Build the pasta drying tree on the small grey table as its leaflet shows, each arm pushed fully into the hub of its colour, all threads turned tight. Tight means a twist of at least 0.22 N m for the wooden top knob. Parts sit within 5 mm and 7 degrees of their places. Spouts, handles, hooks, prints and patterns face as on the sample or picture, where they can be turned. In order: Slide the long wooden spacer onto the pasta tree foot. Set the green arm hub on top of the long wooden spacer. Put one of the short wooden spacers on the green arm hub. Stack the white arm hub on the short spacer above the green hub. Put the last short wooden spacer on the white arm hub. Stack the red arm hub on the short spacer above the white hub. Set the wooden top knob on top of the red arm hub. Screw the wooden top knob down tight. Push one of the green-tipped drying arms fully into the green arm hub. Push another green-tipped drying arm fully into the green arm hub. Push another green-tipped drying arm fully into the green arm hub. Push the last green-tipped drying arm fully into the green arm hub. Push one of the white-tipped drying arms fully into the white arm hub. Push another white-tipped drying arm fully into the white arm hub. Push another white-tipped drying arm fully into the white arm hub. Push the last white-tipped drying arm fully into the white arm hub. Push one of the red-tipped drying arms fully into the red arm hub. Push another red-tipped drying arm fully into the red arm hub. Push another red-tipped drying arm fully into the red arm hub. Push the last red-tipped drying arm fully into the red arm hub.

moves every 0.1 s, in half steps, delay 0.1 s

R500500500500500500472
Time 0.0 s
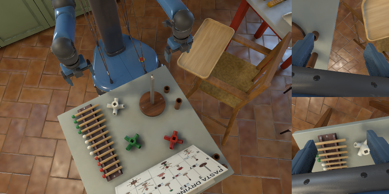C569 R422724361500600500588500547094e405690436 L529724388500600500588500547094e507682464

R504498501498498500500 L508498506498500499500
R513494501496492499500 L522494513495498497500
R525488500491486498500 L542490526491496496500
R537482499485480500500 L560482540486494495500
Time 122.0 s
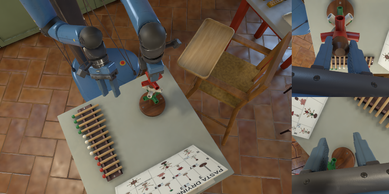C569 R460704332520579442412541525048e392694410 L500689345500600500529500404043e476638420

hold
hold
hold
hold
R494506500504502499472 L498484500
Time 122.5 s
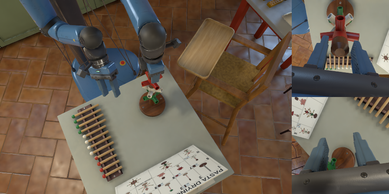C569 R460704332520579442412541525048e392694410 L500689345500600500530500405044e476638420

R487512499509504496500 L498470500
R479522497515508492500 L500458500
R470532497520510491500 L504456501
R462538497524512490500 L518466506
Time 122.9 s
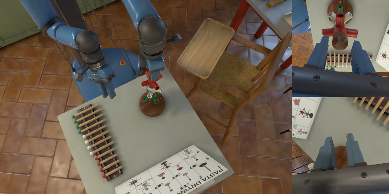C569 R456709331521584449416542534020e391694411 L501681345500600500530500405044e476636420

R460542498528516489500 L532482510500500498500
R460544496530516488500 L549506523499500496500
R460544496531516490500 L567524535499498496500
R458544498529516493500 L574536547499498496500
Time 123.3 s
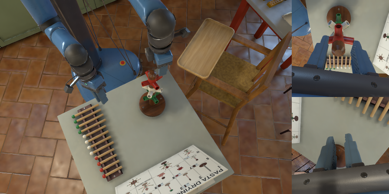C569 R447719330524591466425539553020e392694413 L511681349502600499531498405044e481639423

R458544498529516493500 L575542557499500494500
R458544496529518493500 L572546564499500494500
R456544497530518494500 L569544569500500494500
R456544499530518494500 L568540571500500494500
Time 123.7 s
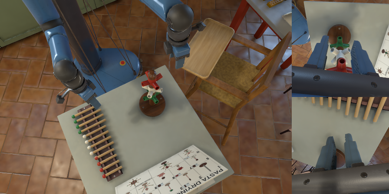C569 R437729330526595484435529570020e394694411 L527691363506600498531496405044e487651432

R456546499530518494500 L564538574501498496500
R456552499530516496500 L563536577501498496500
R456554497531516498500 L562534581501500496500
R458556498529516499500 L559532584501500496500
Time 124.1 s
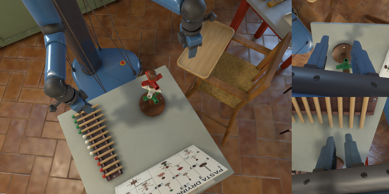C569 R428741329529596503446513583020e396694405 L542699380510600498531495405044e491661444

R461556500525516500500 L557528585
R469554502518512499500 L552524584503498497500
R481548499510508499500 L547520579
R490536501506504500500 L540516566501500498500
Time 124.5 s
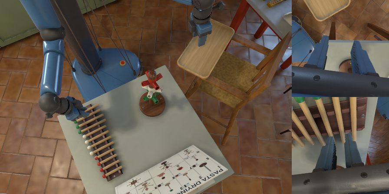C569 R421753329531594515454501589020e396694400 L553705398512599500532496405044e494668454

R496522499 L532510552501500498500
R500510498 L520508536
R500504500 L512504524
hold
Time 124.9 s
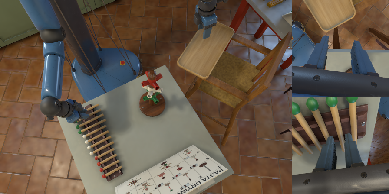C569 R421756329531594516454500589020e396694399 L559707407513599500532496405044e495671459

L500500502
hold
hold
R500508500
R500520500
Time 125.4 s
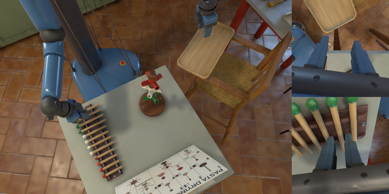C569 R421756329531594516454500589020e396694399 L559707407513599500532496405044e495671459

R500526500
R498528500
R498524500
R500516500498500500489
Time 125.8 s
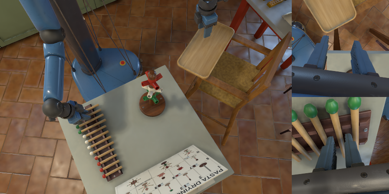C569 R421762329531594516454500589020e396693398 L559707407513599500532496405044e495671459

R500510500
hold
hold
hold
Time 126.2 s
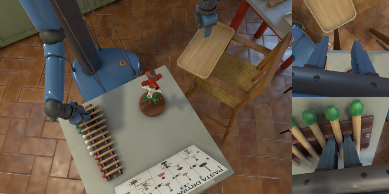C569 R421764329530594515454501589011e396693399 L559707407513599500532496405044e495671459

hold
R500500500502500500497
hold
hold
R500486500
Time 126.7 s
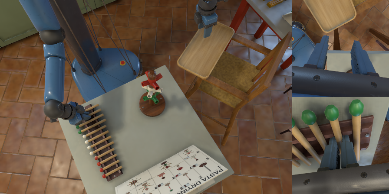C569 R421764329530594516454500589010e396693398 L559707407513599500532496405044e495671459

R502470501
R510460508502508501500
R520456513506516500500
R530462521510522498500
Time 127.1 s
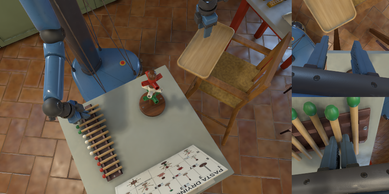C569 R422757330531594516458498591010e396694400 L559707407513599500532496405044e495671459

R539470525512528497500
R544476528514532498500
R545478530516534498500
R545478530516534498500
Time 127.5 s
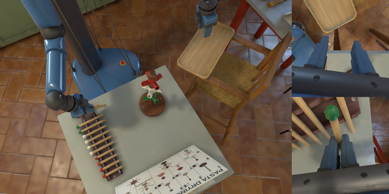C569 R431751336535592517479490597010e396694405 L559707407513599500532496405044e495671459

R547480529516534500500
R547480529518532499500
R545478530518532497500
R545480530518534497500
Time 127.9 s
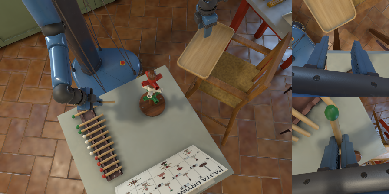C569 R441746342540590519504478597010e395694408 L559707407513599500532496405044e495671459

R545480532518534499500
R543480532518532499500
R543480532518532499500
R543482532520532499500
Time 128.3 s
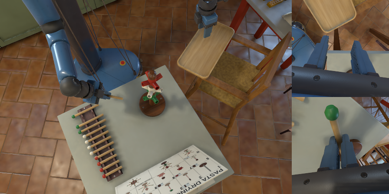C569 R451742349545587520528465589010e393694411 L559707407513599500532496405044e495671459

R543482532520532499500
R543480532520530499500
R543480532520530499500
R543482532520532499500
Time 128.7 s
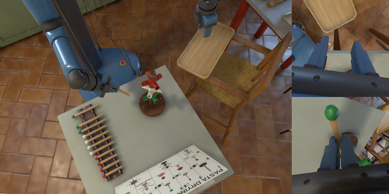C569 R461738356551583522548452574010e392694413 L559707407513599500532496405044e495671459

R542482535520532499500
R542480537522530498500
R542480537523530500500
R542482535523530500500
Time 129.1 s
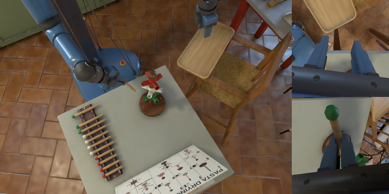C569 R471734364556580522563442552010e390694415 L559707407513599500532496405044e495671459

R542482535523528500500
R541482531522526498500
R539484525520526499500
R535490516518522499500
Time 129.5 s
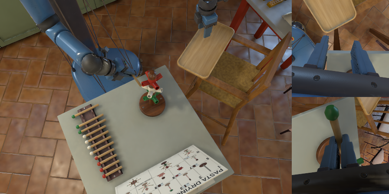C569 R480730371560576523572435527010e388693414 L559707407513599500532496405044e495671459

R533494506515516500500
R524500496508510500500
R515504488504504499500
R508502490
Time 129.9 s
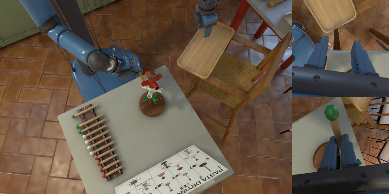C569 R486730372563574523574434513010e391694412 L559707407513599500532496405044e495671459

hold
R498500500
hold
hold
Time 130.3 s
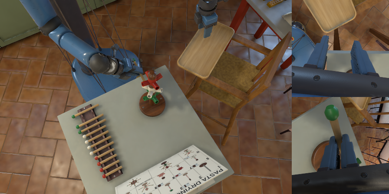C569 R487730371563574523574433513010e391694411 L559707407513599500532496405044e495671459

hold
R501502498500500500495
R504502493
R505504488
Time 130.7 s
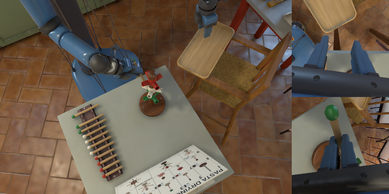C569 R487730370563574523574433513010e392694411 L559707407513599500532496405044e495671459

R507506486
R509504485
R509506485
R510508481
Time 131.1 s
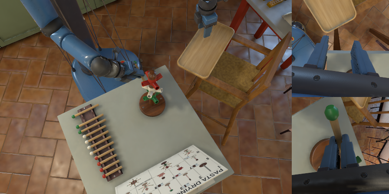C569 R489731368563574523573433513010e394694409 L559706407513599500532496405044e495671459

R511508479500502500500
R513510478
R512510476
R512510476
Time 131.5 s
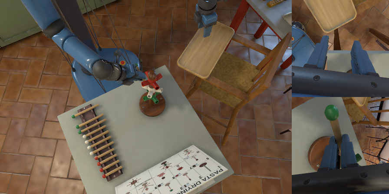C569 R490732364563574524573433513010e397694406 L559707407513599500532496405044e495671459

R511510479
R513510478
hold
R513510478
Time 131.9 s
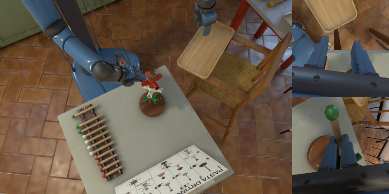C569 R490732364563574524573433513010e398694405 L558706408513599500532496405044e495671459

hold
R512510481498504500510 L504504493
R507506488
R503504495
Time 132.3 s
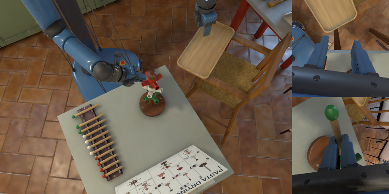C569 R490732364563574524573433512010e397694405 L558706408513599500532496405044e495671459

R503502497
R500500502
R497496503
R494492501
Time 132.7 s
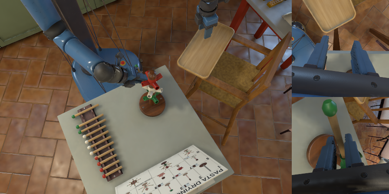C569 R491733363563574523574434512020e397694406 L559707406513599501532497405044e495671459

R490486494
R484482486
R471482474505504503500
R457482470508510506500
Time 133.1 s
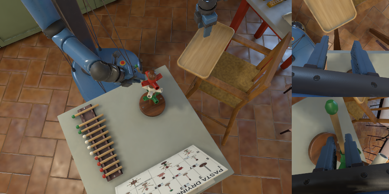C569 R487729361563574523574434510020e396694406 L559707407513599500532496405044e495671459

R445492471513516509500
R436504475518520512500
R432512478520524513500
R434516478520526515500
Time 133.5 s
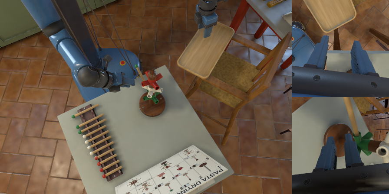C569 R473729355560576523580440491020e395694408 L559707407513599500532496405044e495671459

R436518477520526515500
R436518477518526514500
R436520477518526514500
R437520479519528516500
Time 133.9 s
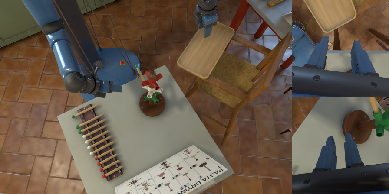C569 R459733350557579523581452466020e394694409 L559707407513599500532496405044e495671459

R439520480519528516500
R439520480518528514500
R437520479518528514500
R437522479519526516500
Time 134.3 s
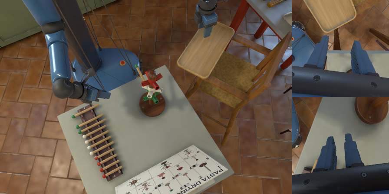C569 R445738345553582523575467443020e395694409 L559707407513599500532496405044e495671459

R439524479517526516500
R439524479516528514500
R439524480516530514500
R439526480516528514500
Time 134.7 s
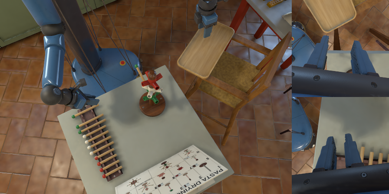C569 R431743340549584523564484424020e395694407 L559707407513599500532496405044e495671459

R442528482514526515500
R446530483514526513500
R457534486511520510500
R468538490506514509500
